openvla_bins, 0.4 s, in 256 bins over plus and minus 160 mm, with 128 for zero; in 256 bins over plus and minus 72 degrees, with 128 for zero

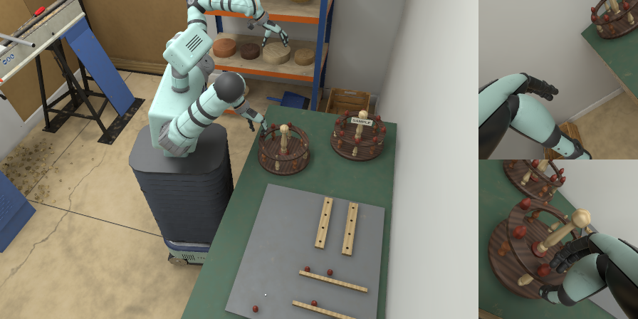R 75 -117 1441, 11 66 75, 88 29 -38, 26, tips 13 19 104, 20 56 103, 5 60 105. L 158 -515 1594, 8 66 75, -99 -2 13, 81, tips 13 10 103, 18 -89 104, 3 -90 105. Base. Camera 2014, -8 -66 -75

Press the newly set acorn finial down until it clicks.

128 116 115 128 128 128 94 128 128 128 128 130 129 128 128 128 129 128 128 128 128 128 255 128 128 128 128 128 128 128 128 128 128 128 128
